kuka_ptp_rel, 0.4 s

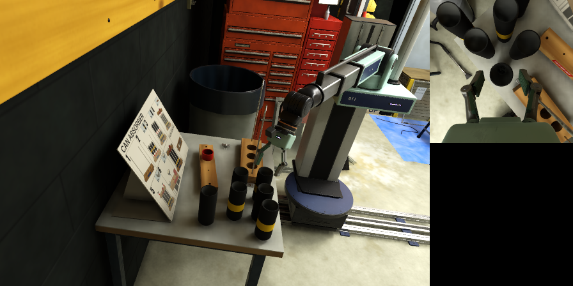R joints 36 88 141 133 0 -61 0, 728 -487 148, 36 -26 -89, -58 -81 0, 69. Torso joints 629. Camera 1521 -625 731, -84 -5 -54, -12 99 9

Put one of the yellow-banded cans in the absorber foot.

PTP_REL {A1 0.03, A2 -1.99, A3 3.1, A4 3.1, A5 0.01, A6 2.01, A7 -0.03}
